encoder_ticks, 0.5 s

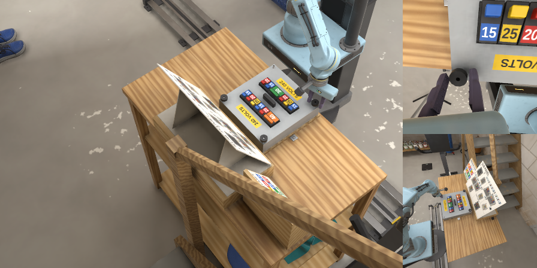R joints -19 27 47 113 -57 54 -119, 357 373 88, 22 6 -97, 27 -96 0, 36. Torso joints 452. Base. Camera 1253 1090 1613, -27 -47 -84, -81 59 -6
1828,2359,2581,3329,1404,2662,694,36,452,0,0,2048

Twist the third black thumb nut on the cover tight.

1857,2426,2620,3238,1491,2801,529,0,452,0,0,2048
